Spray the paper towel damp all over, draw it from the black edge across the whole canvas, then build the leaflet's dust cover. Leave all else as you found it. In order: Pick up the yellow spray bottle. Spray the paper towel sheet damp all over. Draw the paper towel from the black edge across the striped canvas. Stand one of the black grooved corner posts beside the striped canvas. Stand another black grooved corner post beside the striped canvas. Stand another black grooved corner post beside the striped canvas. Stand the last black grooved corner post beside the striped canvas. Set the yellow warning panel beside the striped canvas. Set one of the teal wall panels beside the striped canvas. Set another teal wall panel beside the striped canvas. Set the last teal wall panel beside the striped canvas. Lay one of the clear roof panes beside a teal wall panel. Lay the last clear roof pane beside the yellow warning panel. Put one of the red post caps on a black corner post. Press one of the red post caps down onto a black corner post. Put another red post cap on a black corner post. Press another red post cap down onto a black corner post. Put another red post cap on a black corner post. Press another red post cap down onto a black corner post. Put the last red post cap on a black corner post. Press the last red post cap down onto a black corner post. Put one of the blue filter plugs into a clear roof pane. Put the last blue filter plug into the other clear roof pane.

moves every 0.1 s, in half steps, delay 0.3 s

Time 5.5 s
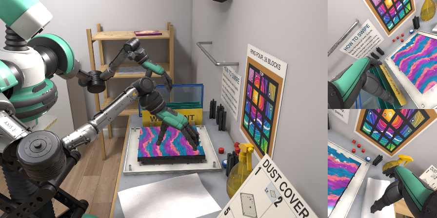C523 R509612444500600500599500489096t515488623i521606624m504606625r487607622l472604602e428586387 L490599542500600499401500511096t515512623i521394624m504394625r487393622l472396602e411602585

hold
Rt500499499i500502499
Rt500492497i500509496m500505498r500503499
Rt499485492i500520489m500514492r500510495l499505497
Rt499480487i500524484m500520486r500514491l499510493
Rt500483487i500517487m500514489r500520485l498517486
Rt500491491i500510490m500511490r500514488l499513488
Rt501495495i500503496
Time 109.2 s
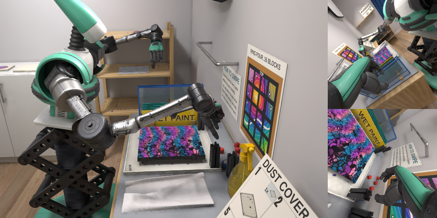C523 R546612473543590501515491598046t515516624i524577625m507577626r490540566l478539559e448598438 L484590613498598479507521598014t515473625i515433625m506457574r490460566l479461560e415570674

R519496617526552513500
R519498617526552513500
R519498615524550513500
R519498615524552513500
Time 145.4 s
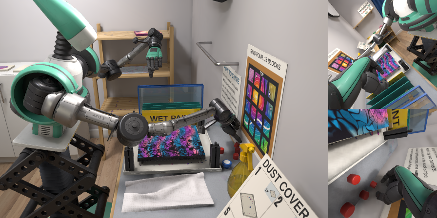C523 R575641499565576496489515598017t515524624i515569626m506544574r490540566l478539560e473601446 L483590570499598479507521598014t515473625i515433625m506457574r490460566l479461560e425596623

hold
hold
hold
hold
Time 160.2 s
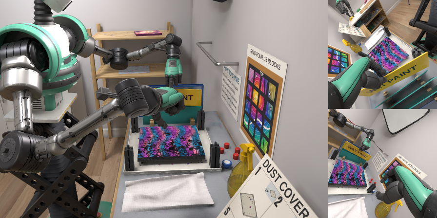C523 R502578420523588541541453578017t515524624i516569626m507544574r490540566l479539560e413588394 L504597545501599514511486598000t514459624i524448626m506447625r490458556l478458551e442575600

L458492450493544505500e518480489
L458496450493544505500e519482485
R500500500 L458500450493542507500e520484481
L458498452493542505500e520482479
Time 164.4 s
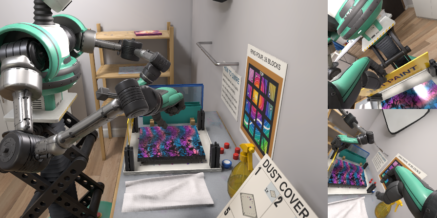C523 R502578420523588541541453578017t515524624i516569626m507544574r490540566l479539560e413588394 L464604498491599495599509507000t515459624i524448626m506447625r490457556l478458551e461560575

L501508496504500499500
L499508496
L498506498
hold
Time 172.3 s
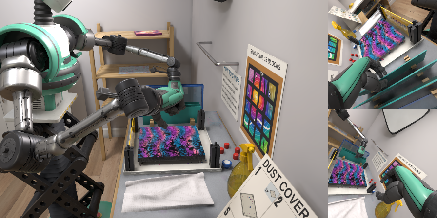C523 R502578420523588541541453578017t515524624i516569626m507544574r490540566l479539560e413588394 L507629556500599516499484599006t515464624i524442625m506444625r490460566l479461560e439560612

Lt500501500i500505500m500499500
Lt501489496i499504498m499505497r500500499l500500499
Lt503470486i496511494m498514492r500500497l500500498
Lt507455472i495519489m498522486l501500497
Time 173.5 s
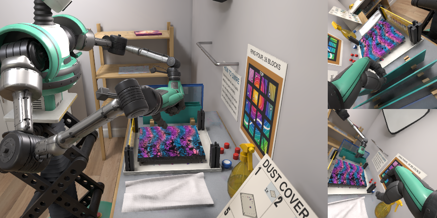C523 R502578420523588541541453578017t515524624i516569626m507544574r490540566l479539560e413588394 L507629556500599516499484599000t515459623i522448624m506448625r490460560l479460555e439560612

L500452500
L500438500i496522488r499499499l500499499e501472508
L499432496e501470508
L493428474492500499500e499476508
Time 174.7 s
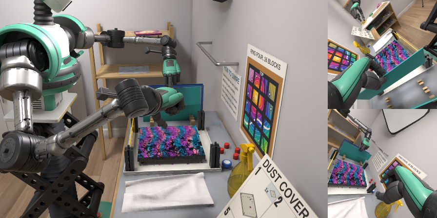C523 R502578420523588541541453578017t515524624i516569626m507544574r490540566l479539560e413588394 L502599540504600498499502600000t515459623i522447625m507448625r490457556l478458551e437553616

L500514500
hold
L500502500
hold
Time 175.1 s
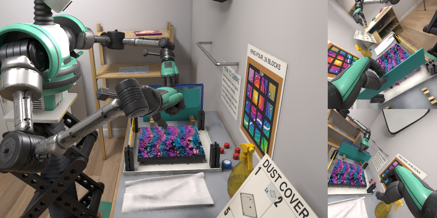C523 R502578420523588541541453578017t515524624i516569626m507544574r490540566l479539560e413588394 L501601536504600493499507600000t515459623i522447625m507448625r490457556l478458551e436555615

hold
hold
L500498500500504500500
L500498502500506500500
L500498502500506500500
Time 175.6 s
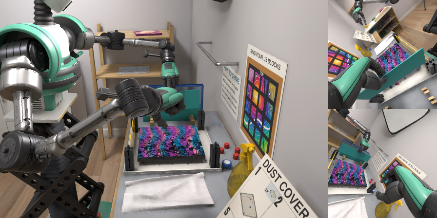C523 R502578420523588541541453578017t515524624i516569626m507544574r490540566l479539560e413588394 L501601535504600493499507600000t515459623i522447625m507448625r490457556l478458551e436555615

L500498502500504500500
L500498500t506457472m497525483
hold
hold
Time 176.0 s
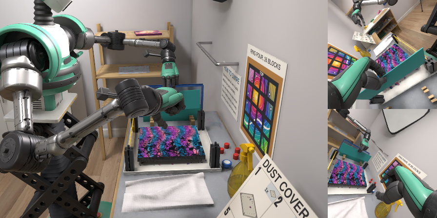C523 R502578420523588541541453578017t515524624i516569626m507544574r490540566l479539560e413588394 L501601536504600493503507600000t515459623i522447625m507448625r490457556l478458551e437555615

hold
L500500500
L498504500500502500500
L498508500
L498510500
L498508500
L498508500
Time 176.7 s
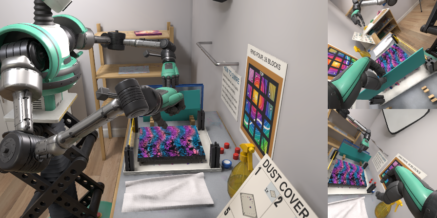C523 R502578420523588541541453578017t515524624i516569626m507544574r490540566l479539560e413588394 L501602536504600493504507600000t515459623i522447625m506448625r490457556l478458551e437555615

L496506501500500502500
L496506501e502498498
L498506500499500504500e502498498
L502508500499500504500e507498495
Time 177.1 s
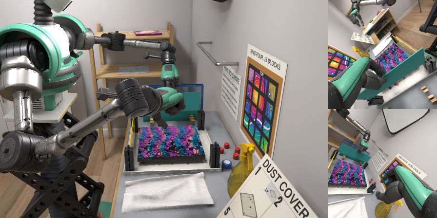C523 R502578420523588541541453578017t515524624i516569626m507544574r490540566l479539560e413588394 L501604535504600493504507600000t515459623i522447625m506448625r490457556l478458551e437556615

L504508501501500504500
L504508501501500504500
L502508498
L502508500
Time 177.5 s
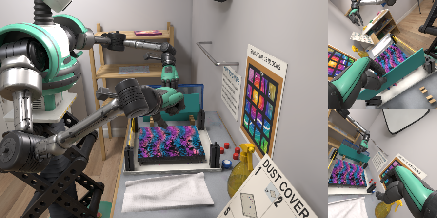C523 R502578420523588541541453578017t515524624i516569626m507544574r490540566l479539560e413588394 L500606536501600492504508600000t515459623i522447625m506448625r490457556l478458551e438556614

L504506501
Lt505458472m497525482
hold
hold
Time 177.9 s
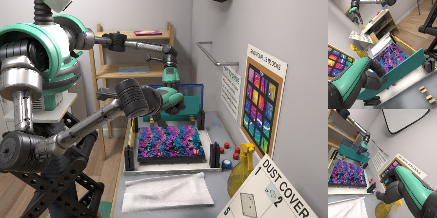C523 R502578420523588541541453578017t515524624i516569626m507544574r490540566l479539560e413588394 L501607536499600493504507600000t515459623i522447625m506448625r490457556l478458551e439557613

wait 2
L500518500
L500536500
L498544500
L500542500
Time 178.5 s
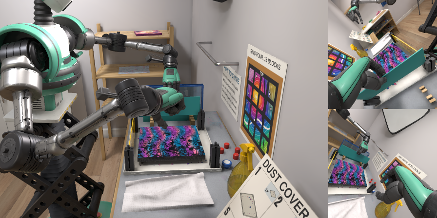C523 R502578420523588541541453578017t515524624i516569626m507544574r490540566l479539560e413588394 L501608536499600493504507600000t515459623i522447625m506448625r490457556l478458551e439557613

L500540500
L498538500
L500532500
L500528500
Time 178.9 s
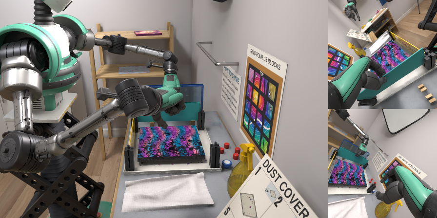C523 R502578420523588541541453578017t515524624i516569626m507544574r490540566l479539560e413588394 L502617535499600493504507600000t515459623i522447625m506448625r490457556l478458551e439561612

L500524500
L498522500
L498512500
hold
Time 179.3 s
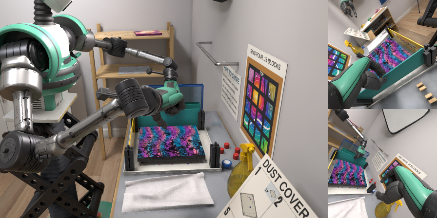C523 R502578420523588541541453578017t515524624i516569626m507544574r490540566l479539560e413588394 L502623535499600492504508600000t515459623i522447625m506448625r490457556l478458551e439563611

hold
Lt503467482i497517492m498520487
Lt500488495i499506497m499507496
Lt500501500i500499500m500499500
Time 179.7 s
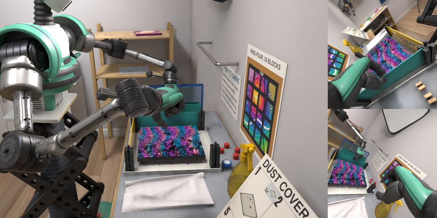C523 R502578420523588541541453578017t515524624i516569626m507544574r490540566l479539560e413588394 L501626535499600492504508600000t515459623i522447625m506448625r490457556l478458551e439564610

Lt500501500
Lt500501500i500498500m500498500
Lt500501500i500498500m500498500
Lt500505500i500494500m500493500r500501501l500501501
Lt500506500i500494500r500501502l501502504
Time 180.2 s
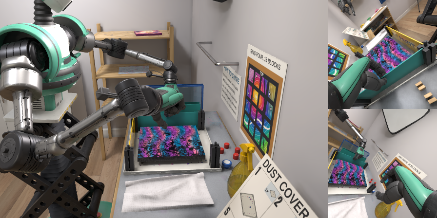C523 R502578420523588541541453578017t515524624i516569626m507544574r490540566l479539560e413588394 L501626535499600492504508600001t515462624i523445625m506446626r490457556l478458551e439564610

Li501496500r500502506l500501503
Lr500501504l501502505
Lt500501501r500503504l500500503
L500500500r500502504l500500503
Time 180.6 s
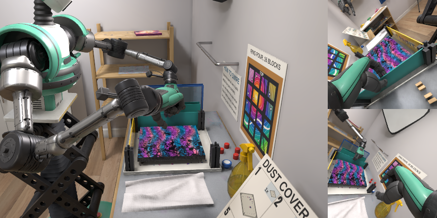C523 R502578420523588541541453578017t515524624i516569626m507544574r490540566l479539560e413588394 L501626535499600492504508600012t515466624i523439625m506439625r490458557l478459553e439564610

Ll500500502
hold
Lr500499501
L500494500r500499501l501500501
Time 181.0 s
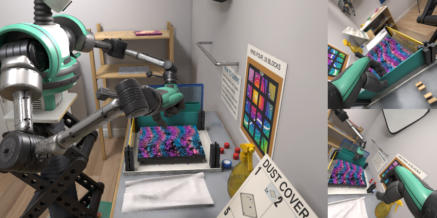C523 R502578420523588541541453578017t515524624i516569626m507544574r490540566l479539560e413588394 L501626535499600492504508600014t515468625i524439625m506439626r490461563l478460557e439564610

L500470502r500499501e501482506
L502446511502500500500
L508450546510498500500r500500501l500501501
L515470584520496502500
L520488603524494500500
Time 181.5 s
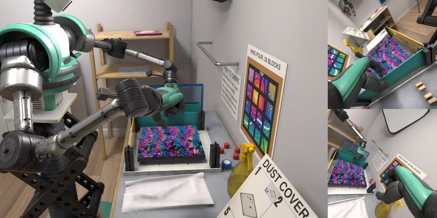C523 R502578420523588541541453578017t515524624i516569626m507544574r490540566l479539560e413588394 L501624535499600492504508600014t515468625i524439625m506439626r490460565l479460559e439563611

L520498601524494500500
L514502578518496499500e496480509
L509500550512498500500e499486506
L505500527508500499500
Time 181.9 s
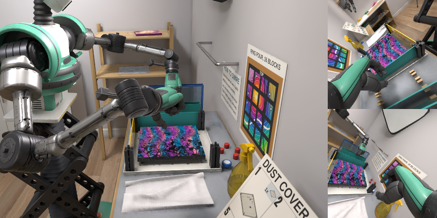C523 R502578420523588541541453578017t515524624i516569626m507544574r490540566l479539560e413588394 L504617550499600504501496600014t515468625i524439625m506439626r490460566l479461560e437558614

L503500515
L501500506502500500500
L499500504
hold
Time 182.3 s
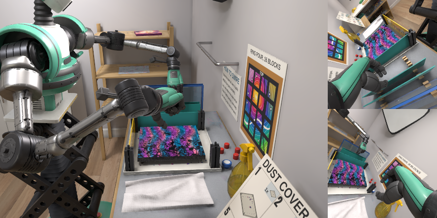C523 R502578420523588541541453578017t515524624i516569626m507544574r490540566l479539560e413589394 L507617563500599515500485599014t515468625i524439625m506439626r490460566l479461560e436555616

hold
hold
L500516500502498500500
L500534500
L500542500
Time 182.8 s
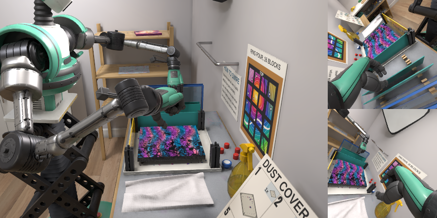C523 R502578420523588541541453578017t515524624i516569626m507544574r490540566l479539560e413589394 L507617564499599515500485599014t515468625i524439625m506439626r490460566l479461560e436555616

L500540500
L500532500
L500524500
L500512500
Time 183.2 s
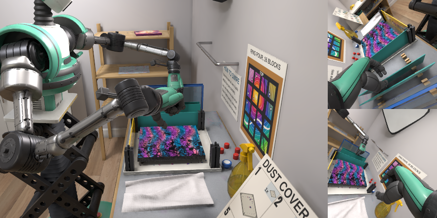C523 R502578420523588541541453578017t515524624i516569626m507544574r490540566l479539560e413589394 L507624564499599516499484599014t515468625i524439625m506439626r490460566l479461560e436558615

L500504500
hold
hold
Lt500494500i500504501m500506500
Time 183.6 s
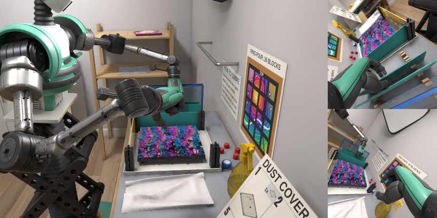C523 R502578420523588541541453578017t515524624i516569626m507544574r490540566l479539560e413589394 L507628564499599516499484599014t515468625i524439625m506439626r490460566l479461560e437559614

hold
Lt500494500i500505500m500506500
Lt500494499i500507499m500506499
Lt500494500i500507500m500505500
Lt500497499i500502500m500501499
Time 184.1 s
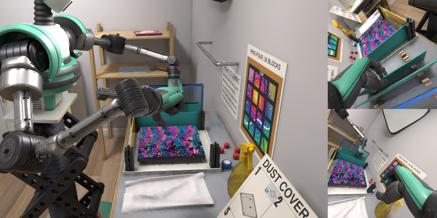C523 R502578420523588541541453578017t515524624i516569626m507544574r490540566l479539560e413589394 L507629564499599516499484599005t515463625i524442626m506444626r490460566l479461560e437559614

Lt503478491i498508496m499509495r500499498l500500499
Lt506461478i495517490m498517489r500500497l501500497
Lt508452466i494523485m498523484r500500497
Lt508454468r500500497l501499497
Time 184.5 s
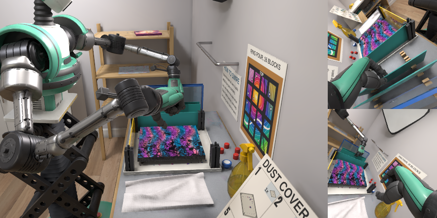C523 R502578420523588541541453578017t515524624i516569626m507544574r490540566l479539560e413589394 L507628564499599516499484599000t515461625i524447627m506446625r490460566l479461560e437559614

Lt508454468i493524486m497524484r500500497l501500497
Lr500500497l500500498
L500500502r500500497l500500498
hold
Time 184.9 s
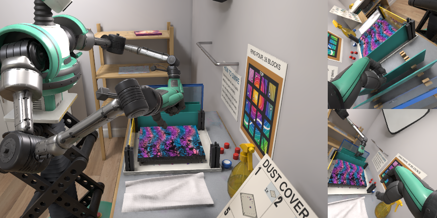C523 R502578420523588541541453578017t515524624i516569626m507544574r490540566l479539560e413589394 L507629564499599516499484599000t514458624i524446625m506447625r490460562l479461556e437559614

Lr500499497l500499498
hold
L500494500
L500474500r499499499l500499499
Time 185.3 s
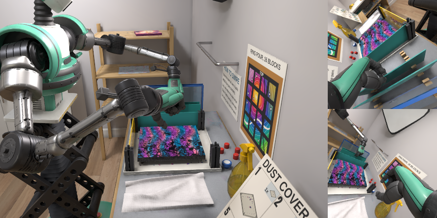C523 R502578420523588541541453578017t515524624i516569626m507544574r490540566l479539560e413589394 L507629564499599515499485599000t515458624i524447625m507447625r490460559l479461554e436559614

L500448500
L498432500
L499430496r500499499l500499499e499470508
L499436482
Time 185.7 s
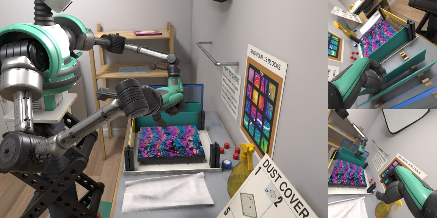C523 R502578420523588541541453578017t515524624i516569626m507544574r490540566l479539560e413589394 L507625564499599515499484599000t515458624i524447625m507447625r490459557l478459552e436559615

L501444464
L501452449
L502452443
L501446429498500500500
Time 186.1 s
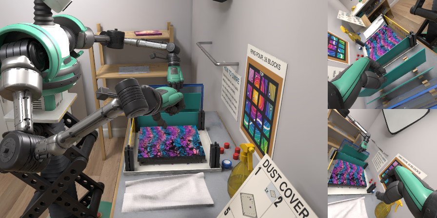C523 R502578420523588541541453578017t515524624i516569626m507544574r490540566l479539560e413588394 L507612562499599516499484599000t515458624i524446625m507447625r490458556l478458551e436553616

L500442413494500499500
L497452396492500499500e534484470
L495464385492500499500
L495478381492500497500
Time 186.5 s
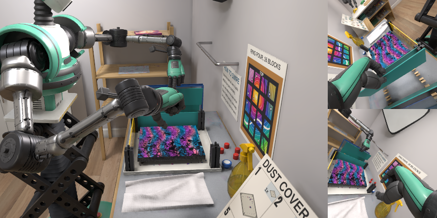C523 R502578420523588541541453578017t515524624i516569626m507544574r490540566l479539560e413589394 L507601548500599515499485599000t515458624i524446625m507447625r490458556l478458551e440551613

L496488379491500496500
L494494379490500498500
L494498379490500498500e538504440
L494500379491500496500e536502436
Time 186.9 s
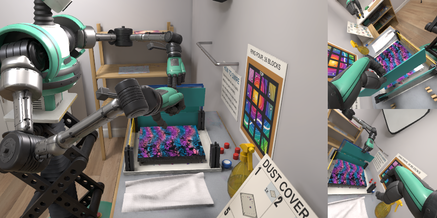C523 R502578420523588541541453578017t515524624i516569626m507544574r490540566l479539560e413589394 L506594521501600509499491600000t515458624i524446625m507447625r490458556l478458551e451550602

L496500379489500496500e535504431
L496500379489500496500e532506427
L496498379491500496500e529504420
L496498379491500496500e524504415
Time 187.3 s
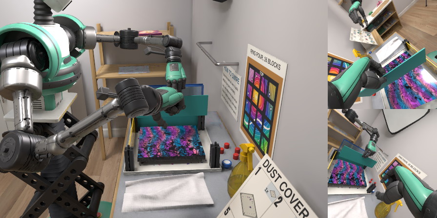C523 R502578420523588541541453578017t515524624i516569626m507544574r490540566l479539560e413588394 L504594499502600504499496600000t515458624i524446625m507447625r490458556l478458551e457550592

L495502381491500496500e518506414
L496510398491500496500e512508423
L496520420
L500528455496500499500
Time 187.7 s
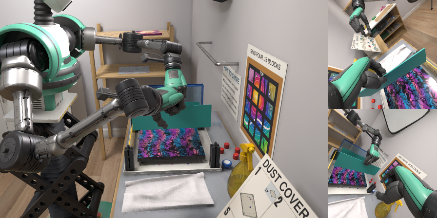C523 R502578420523588541541453578017t515524624i516569626m507544574r490540566l479539560e413588394 L503594473503600497499503600000t515458624i524446625m507447625r490458556l478458551e463551575

L501530486
L500524502
L499514504498500498500
L500506500
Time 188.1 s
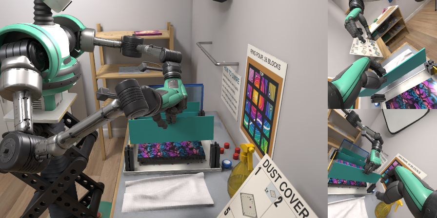C523 R502578420523588541541453578017t515524624i516569626m507544574r490540566l479539560e413588394 L502598458504600493499507600000t515458624i524446625m507447625r490458556l478458551e465553561

L500502500
L500500500
hold
hold
